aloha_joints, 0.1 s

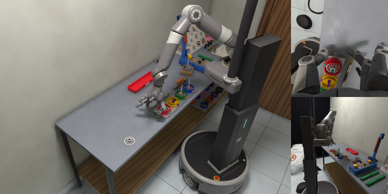R joints -58 49 21 106 -41 28 67, 189 543 894, -1 12 -99, 88 48 5, 45, tips 0 -35 176, 30 116 164, 0 33 178, -30 124 157. Torso joints 877. Base. Camera -777 1211 1949, 66 -41 -62, -53 -85 0
[-1.014, 0.858, 0.374, 1.847, -0.720, 0.486, 1.163, 0.29, 0.000, -0.035, 0.176, 0.030, 0.116, 0.164, 0.000, 0.033, 0.178, -0.030, 0.124, 0.157, 0.877, 0.000, 0.000, 0.000]

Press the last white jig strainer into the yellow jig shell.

[-1.035, 0.949, 0.427, 1.672, -0.714, 0.578, 1.061, 0.29, 0.000, -0.035, 0.176, 0.030, 0.121, 0.159, 0.000, 0.033, 0.178, -0.030, 0.124, 0.157, 0.877, 0.000, 0.000, 0.000]
